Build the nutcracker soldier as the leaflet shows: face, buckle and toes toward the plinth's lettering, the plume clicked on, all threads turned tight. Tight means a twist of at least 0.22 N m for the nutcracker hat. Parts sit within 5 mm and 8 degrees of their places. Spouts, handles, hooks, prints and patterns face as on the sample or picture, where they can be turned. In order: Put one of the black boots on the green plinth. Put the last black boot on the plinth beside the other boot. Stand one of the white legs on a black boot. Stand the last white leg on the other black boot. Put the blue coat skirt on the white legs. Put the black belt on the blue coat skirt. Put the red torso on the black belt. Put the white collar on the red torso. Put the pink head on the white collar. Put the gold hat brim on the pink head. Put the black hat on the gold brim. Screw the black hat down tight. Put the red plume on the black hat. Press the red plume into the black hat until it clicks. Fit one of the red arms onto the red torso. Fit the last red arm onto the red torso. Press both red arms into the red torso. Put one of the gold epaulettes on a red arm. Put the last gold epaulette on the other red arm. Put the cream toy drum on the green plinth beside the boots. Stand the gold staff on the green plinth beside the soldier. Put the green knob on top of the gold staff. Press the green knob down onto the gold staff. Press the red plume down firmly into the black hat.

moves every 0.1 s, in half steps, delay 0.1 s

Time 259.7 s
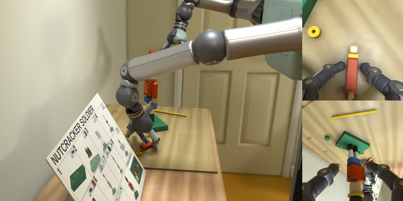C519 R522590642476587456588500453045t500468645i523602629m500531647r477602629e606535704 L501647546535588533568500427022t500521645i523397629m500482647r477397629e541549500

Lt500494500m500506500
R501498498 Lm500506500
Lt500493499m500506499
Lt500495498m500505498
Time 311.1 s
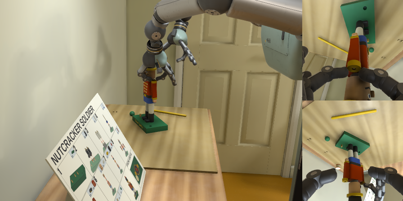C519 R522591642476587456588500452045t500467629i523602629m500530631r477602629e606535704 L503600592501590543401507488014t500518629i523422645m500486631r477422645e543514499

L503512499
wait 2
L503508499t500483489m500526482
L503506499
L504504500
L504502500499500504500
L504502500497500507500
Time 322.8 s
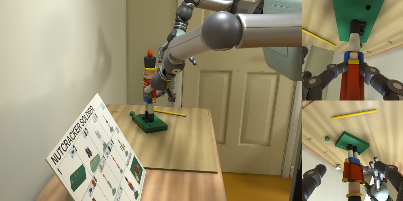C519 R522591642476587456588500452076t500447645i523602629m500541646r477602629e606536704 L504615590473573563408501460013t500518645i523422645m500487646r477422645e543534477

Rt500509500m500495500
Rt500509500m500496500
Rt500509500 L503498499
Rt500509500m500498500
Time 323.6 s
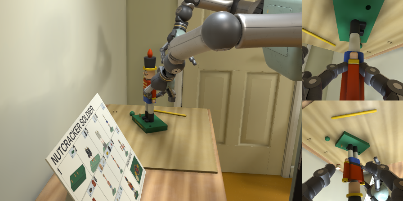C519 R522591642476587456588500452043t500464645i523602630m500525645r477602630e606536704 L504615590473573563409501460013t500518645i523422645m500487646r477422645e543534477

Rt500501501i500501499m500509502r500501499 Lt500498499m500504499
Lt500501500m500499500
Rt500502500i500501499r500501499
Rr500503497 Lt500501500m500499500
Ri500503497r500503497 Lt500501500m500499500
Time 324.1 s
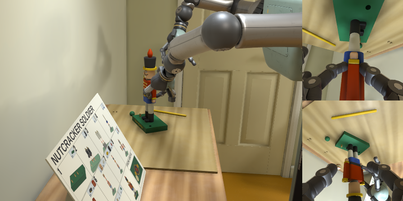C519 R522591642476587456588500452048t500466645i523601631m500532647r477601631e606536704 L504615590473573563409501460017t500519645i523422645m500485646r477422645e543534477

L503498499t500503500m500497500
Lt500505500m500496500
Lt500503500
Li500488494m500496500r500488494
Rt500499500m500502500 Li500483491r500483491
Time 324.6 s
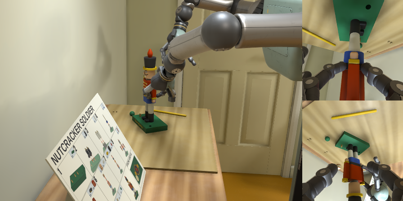C519 R522591642476587456588500452048t500466645i523601631m500532647r477600631e606536704 L504615590473573563409501460024t500523645i523421644m500481646r477421644e543534477

R495498496502502501500t500496500m500505500 L503496497i500482489r500481489
R485500494t500501500m500501500 L503494493t500501500i500487491m500498500r500488491
R468504489501504498500t500501500m500499500 L506484479t500505500i500492493m500495500r500491493
R448508485501508496500 L510476465498500499500t500508500i500494495m500491500r500493494
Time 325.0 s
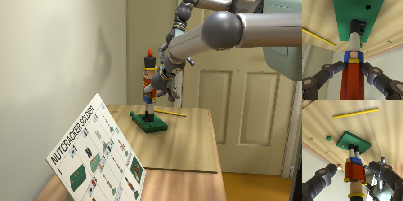C519 R518591641476587457587500450051t500465645i523601631m500534647r477600631e602534703 L505614588473573563409500460028t500524645i523402633m500478646r477404635e544534475

R428510482503510497500e428458482 L512466444494502500500t500508500i500496496m500491500
R411512479503512497500 L515458426490506498500t500506500r500496496
R404512476504514495500 L515454409484506496500
R404516476504514495500 L514456402482508497500i500499499
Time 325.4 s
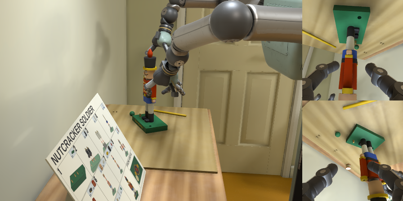C519 R502594637476589460583498444049t500466645i523601631m500532647r477600631e589527700 L507607576475576559408499462043t500531645i523398630m500470646r477398630e547527467

R404514476503514497500 L513454399480508496500r500499499e535442450
R404514476503514497500 L515454398481508494500e539438456
R405514474505514498500 L515456398481508494500e541446458
R407514469505512498500 L513458398481508494500
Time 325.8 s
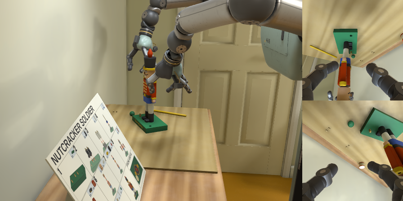C519 R481598633475591465577496436049t500466645i523601631m500532647r477600631e569521689 L510598554480585550405497468045t500532645i523398629m500469646r477397629e555515455

R411514458503514499500 L513456398481510494500
R420516446503514499500 L514456396481510494500
R436516433505514498500e430498416 L513458398481510493500
R449516419505514498500 L513458399481510493500
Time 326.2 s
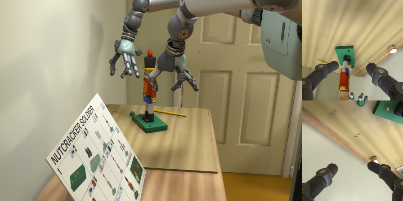C519 R462602623474592470570496429049t500466645i523601631m500532647r477600631e552521673 L512589532487591539403497475045t500532645i523398629m500469646r477397629e565507446

R463514410503514499500 L513460404481508493500e533462487
R474516405503514499500 L512464412483508493500
R476514404503514499500 L509470430485506494500
R481514404503512497500 L508476447489504496500
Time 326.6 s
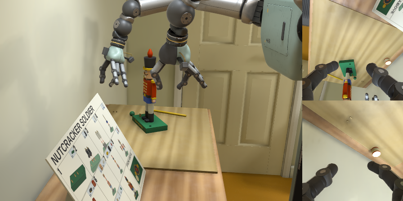C519 R454606603473593475562497422049t500466645i523601631m500532647r477600631e540522656 L515581512494596528402499481045t500532645i523398629m500469646r477397629e574499441

R479516401503512497500 L505484465493504497500
R480518399504514500500 L503492482
R481524402504514500500 L503496493
R484532412503514499500
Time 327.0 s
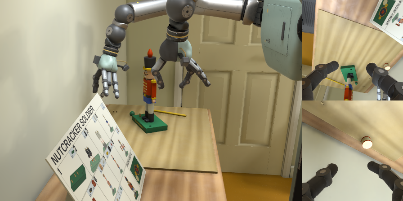C519 R448610581473594481554498416049t500466645i523601631m500532647r477600631e533525635 L516579505496597524401500483045t500532645i523398629m500469646r477397629e576497441

R487546426503514499500
R489562442502514501500
R493574463502512501500
R497582480502510501500
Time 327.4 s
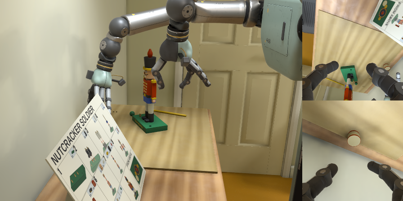C519 R445622566472595485545499411049t500466645i523601631m500532647r477600631e531533612 L516579505496597524401500483045t500532645i523398629m500469646r477397629e576497441

R501568492502508501500
R504554500502506501500e514546450
R505530504
R507516505
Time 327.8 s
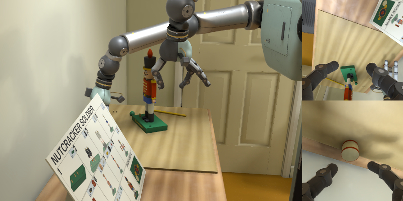C519 R444636564472595489540501408049t500466645i523601631m500532647r477600631e533545599 L516579505496597524401500483045t500532645i523398629m500469646r477397629e576497441

hold
R507500505
hold
hold
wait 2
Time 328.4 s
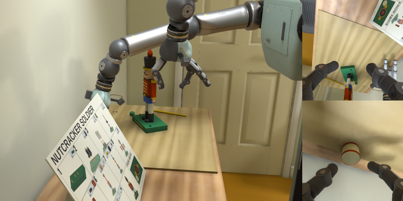C519 R444637564472595488540501409049t500466645i523601631m500532647r477600631e534547597 L516579505496597524401500483045t500532645i523398629m500469646r477397629e576497441

hold
L502498505
hold
L502498505
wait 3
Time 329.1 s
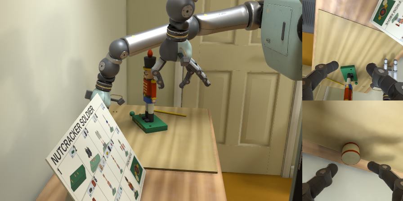C519 R444637564472595488540501409049t500466645i523601631m500532647r477600631e534547597 L516579506496597524401500483045t500532645i523398629m500469646r477397629e576497441

R508510507498502499500
R509522510t500502500i500502498m500498500r500502498
R510530508
R507530505t500505499i500501499m500492498r500501499
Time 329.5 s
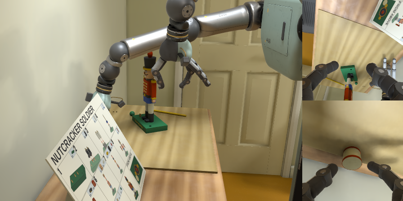C519 R445641565472595488539500408048t500467645i523600631m500532647r477600632e534549597 L516579506496597524401500483045t500532645i523398629m500469646r477397629e576497441

R508522501t500503500i500502498m500497500r500503497
R506506500t500505500m500495500
R507500505t500505500i500503497m500496501
Rt500505500
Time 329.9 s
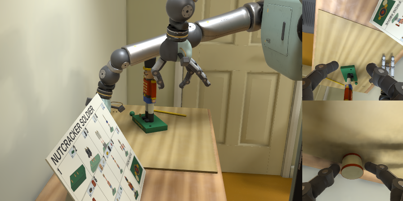C519 R445645565472595488540500408037t500471645i523599632m500526647r477599632e536554593 L516579506496597524401500483045t500532645i523398629m500469646r477397629e576497441

R507496505t500505500m500495500
Rt500505500m500495500
Rt500502500m500498500
Rt500504499i500503498m500492498r500502498
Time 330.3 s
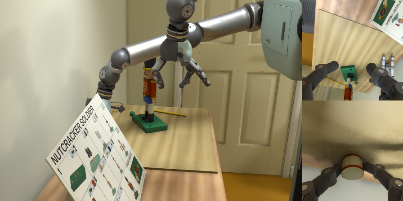C519 R445645565472595488540500408031t500475645i523599632m500523647r477599632e536554593 L516579506496597524401500483045t500532645i523398629m500469646r477397629e576497441

Rt500509497i500499500m500485494r500499500
Rt500513496i500496503m500479492r500496503
Ri500494505m500481493r500495504
Rt500514495i500494505m500481493r500496503
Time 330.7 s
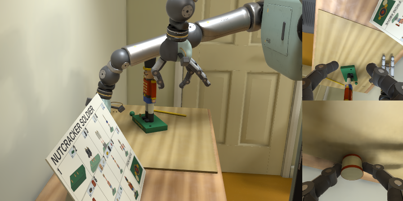C519 R444645565472595488540500408028t500475645i523597634m500521646r477593637e536554593 L516579506496597524401500483045t500532645i523398629m500469646r477397629e576497441

R509494506499500502500i500493505r500497502
R510488508i500493505e496494511
R515484517500496500500e491490529
R520478525504488501500t500513496i500494504r500501499e482486566
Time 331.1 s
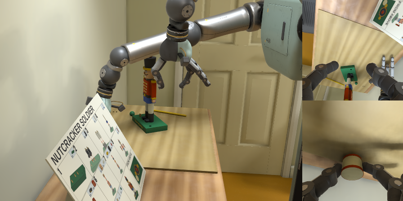C519 R445644565472595488540500408028t500476645i523590639m500521646r477588641e536553595 L515579506496597524401500483045t500532645i523398629m500469646r477397629e576497441

R519470533507478503500i500497502e480478587
R519470544509464504500
R520476551513452505500
R519482555515446506500
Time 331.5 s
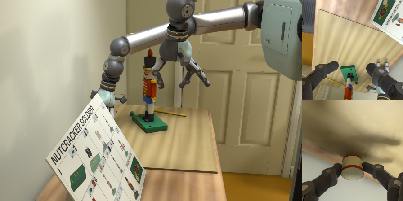C519 R448638575472595488562508422028t500476645i523587641m500521646r477585643e531546618 L516579506496597524401500483045t500532645i523398629m500469646r477397629e576497441

R519486555517442507500
R518490557519440507500
R517490559519440507500
R521490560519438507500
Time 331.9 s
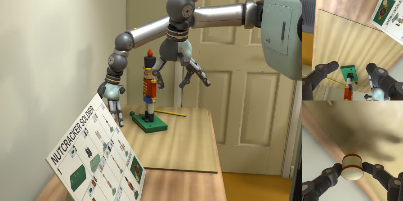C519 R451636587472595488588521458028t500476645i523587641m500521646r477585643e532540632 L516579506496597524401500483045t500532645i523398629m500469646r477397629e576497441

R523490557517438507500
R528490554517438507500
R532488549516438504500
R538488545512438498500
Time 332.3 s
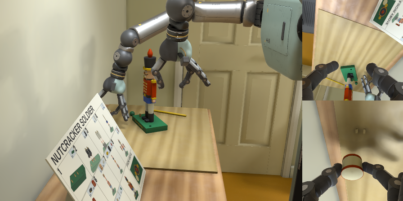C519 R457634599474596487596527505028t500476645i523587641m500521646r477585643e535534644 L516579506496597524401500483045t500532645i523398629m500469646r477397629e576497441

R544488541509438493500
R552490538507440488500e506470511
R557488534503444482500e504474506
R566486533496454477500e506490511
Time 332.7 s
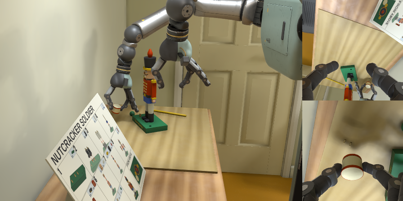C519 R467632607489598483586518548028t500476645i523587641m500521646r477585643e537527650 L515579506496597524401500483045t500532645i523398629m500469646r477397629e576497441

R572490529493468474500e507502516
R575494524492480471500
R572502518493490469500
R559506509494496476500
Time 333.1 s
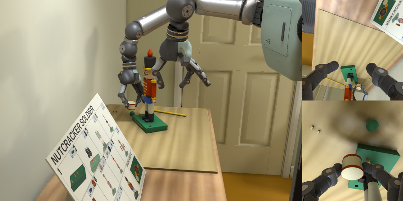C519 R481631612510597478579506561028t500476645i523587641m500521646r477585643e539527654 L516579506496597524401500483045t500532645i523398629m500469646r477397629e576497441

R543510500497498486500
R526510495499498493500
R513508494
R506502496501500498500
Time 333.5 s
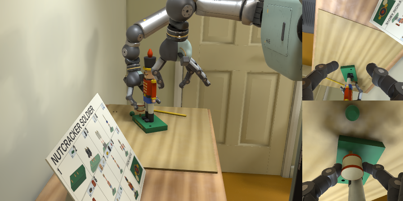C519 R489633612519595476578500562028t500476645i523587641m500521646r477585643e539528655 L516579506496597524401500483045t500532645i523398629m500469646r477397629e576497441

hold
R503498499
hold
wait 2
R501498503
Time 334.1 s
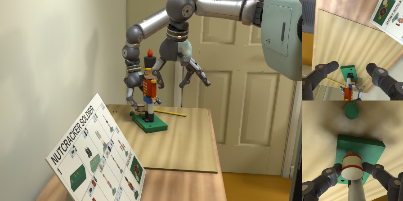C519 R489634612520595476578499562028t500476645i523587641m500521646r477585643e539529654 L516579506496597524401500483045t500532645i523398629m500469646r477397629e576497441

R503498503
hold
hold
hold
R501502498499500502500
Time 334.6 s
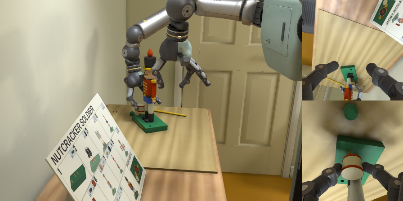C519 R489634612520595476578499562028t500476645i523587641m500521646r477585643e539529654 L516579506496597524401500483045t500532645i523398629m500469646r477397629e576497441

R499504497
R499506497499500502500
R499508497
R501510498
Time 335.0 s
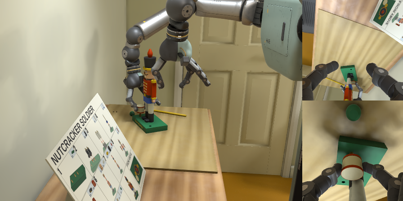C519 R489635611519595476578501562028t500476645i523587641m500521646r477585643e539529654 L516579506496597524401500483045t500532645i523398629m500469646r477397629e576497441

R503512499
R502512501
R502512501
R502512501
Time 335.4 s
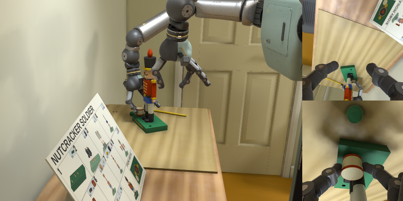C519 R488638611519595476578501562028t500476645i523587641m500521646r477585643e538531653 L516579506496597524401500483045t500532645i523398629m500469646r477397629e576497441

R502512501
hold
hold
hold
R503502499t500507498m500490497r500502499
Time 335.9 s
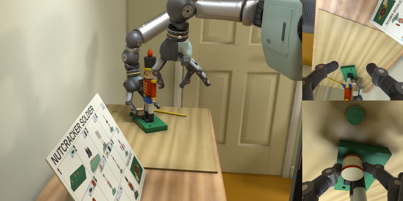C519 R488639611519595476578501562028t500476644i523587641m500521646r477585643e538532653 L516579506496597524401500483045t500532645i523398629m500469646r477397629e576497441

R503500499t500499500m500499500r500501500
R503498499m500501500
R503496499t500499500
R502488501t500499500r500499500
R504478501t500504499i500515488m500493498r500513491
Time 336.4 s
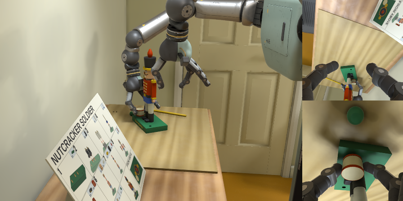C519 R488638611519595476578500562032t500475645i523587641m500524646r477585642e538532653 L515579506496597524401500483045t500532645i523398629m500469646r477397629e576497441

R504470500t500516495i500511492m500476491
R504468501t500527489i500506496m500462481r500507495
R504476501t500529486i500494504m500460477
R504484501t500517492i500494505m500477487r500496503
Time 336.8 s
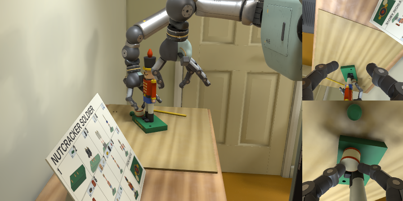C519 R489633611519595476578501562010t500483642i523597634m500510642r477596635e539529654 L516579506496597524401500483045t500532645i523398629m500469646r477397629e576497441

Rt500517493i500494504m500482491r500493504
Rt500491505i500511491m500514509r500510492
Rt500494505m500511509r500511491
Rt500497504m500508507
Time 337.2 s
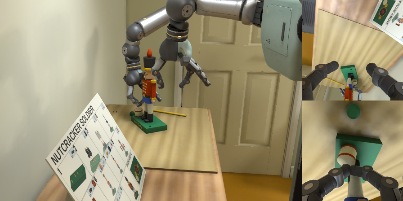C519 R489631612519595476578501562000t500489641i523592638m500502639r477591638e539528655 L515579506496597524401500483045t500532645i523398629m500469646r477397629e576497441

Rt500501502m500502503
Rt500504501m500497501
Rt500505500m500496500
Rt500505500m500495500
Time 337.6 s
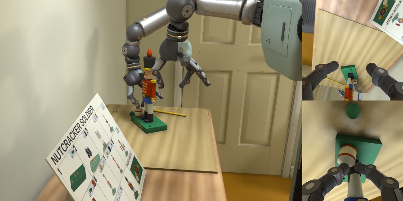C519 R489631612519595476578501562006t500486645i523602629m500510646r477603629e539528655 L516579506496597524401500483045t500532645i523398629m500469646r477397629e576497441

Rt500505500m500495500
Rt500505500m500497500
Rt500505498i500499500m500493497r500499501
R502504501t500516492i500495504m500476486r500496504
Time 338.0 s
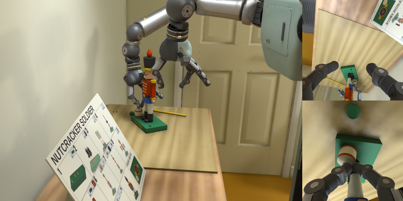C519 R489632612519595476578501562000t500491645i523603629m500506647r477603629e539528655 L516579506496597524401500483045t500532645i523398629m500469646r477397629e576497441

R502508501t500510495i500494505m500484492r500494505
R504512500t500503499i500494505m500495498r500494505
R505516498t500502499i500494505r500494505
R505520498t500508497i500494505m500487494r500494505
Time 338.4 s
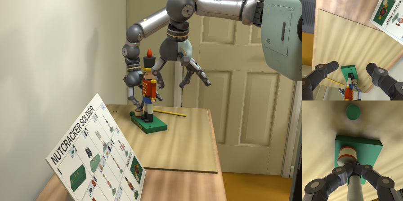C519 R489633612519595476578501562000t500492644i523597634m500505646r477597634e539528655 L516578506496597524401500483045t500532645i523398629m500469646r477397629e576497441

R504522500t500518490i500493505m500470482
R504520500t500527483i500493504m500459468r500497502
R506520500i500495503r500498502
R506520500i500494504m500460469r500498501
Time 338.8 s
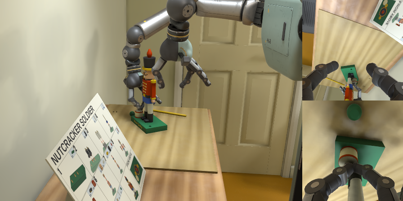C519 R489634611518595475578501562000t500494643i523589640m500504646r477592638e539530654 L516578506496597524401500483045t500532645i523398629m500469646r477397629e576497441

Ri500493504r500499501
Rr500498501
Ri500496502r500496502
Ri500497501r500497502
R506518502i500497501r500496502
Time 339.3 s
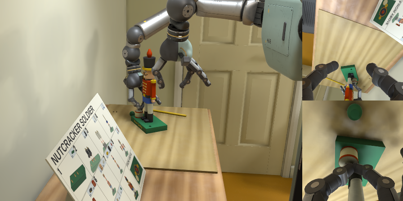C519 R489634611518595475578501562000t500494643i523581644m500505646r477587641e539530654 L516579506496597524401500483045t500532645i523398629m500469646r477397629e576497441

R506514502i500497501r500496502
R504506501i500498501r500497502
R504498501t500525485m500461471
R502484501t500515491i500507497m500473482r500505497
R501466503500502500500t500505498i500516491m500490495r500509494
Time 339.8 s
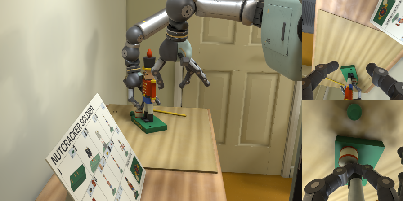C519 R489634611519595476578500562000t500494643i523578645m500505646r477584643e539529654 L515579506496597524401500483045t500532645i523398629m500469646r477397629e576497441

R501448507502508501500t500493501i500519488m500507500r500516488
R508438512504518500500t500489502i500517488m500511501r500514489
R516432515510534497500t500486501i500512491m500514500r500510492
R526428517512548496500t500486501m500514501r500506495
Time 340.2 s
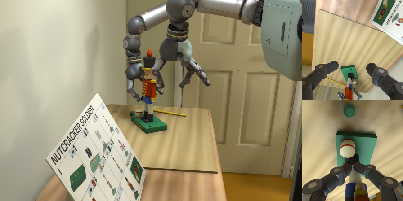C519 R489623613516596476584499554006t500488644i523598633m500511646r477599632e541524658 L516578506496597524401500483045t500532645i523398629m500469646r477397629e576497441

R538428518514558497500t500486500m500513500r500503498
R545430516516562498500t500487500m500513500
R550434514513564499500t500490500
R553436513513564501500m500506500e543464539
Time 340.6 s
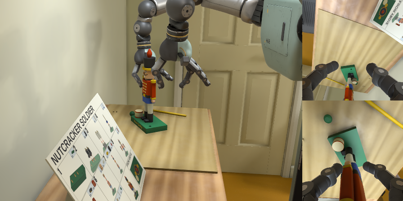C519 R497608617508598481599494513036t500473645i523603629m500526646r477603629e549518669 L516579506496597524401500483045t500532645i523398629m500469646r477397629e576497441

R554436511511564500500e541452527
R552434504509564499500e539450520
R551434497506566500500e535456514
R548434489506566502500e532452506
